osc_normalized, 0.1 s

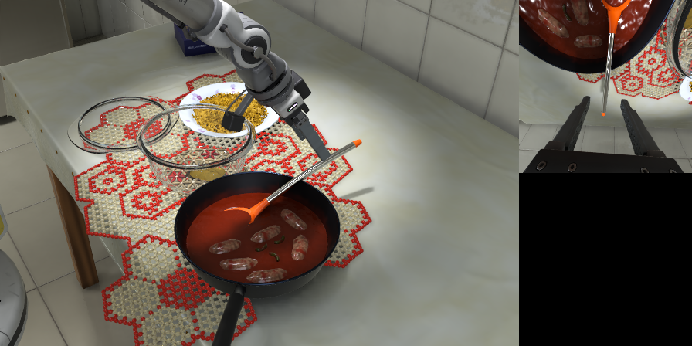R 537 377 140, 40 32 -86, -62 79 0, 55. Camera 601 -445 718, -14 77 -62, 98 18 0

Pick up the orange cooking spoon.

[0.011, 0.008, -0.025, 0.000, 0.000, 0.000, -0.37]
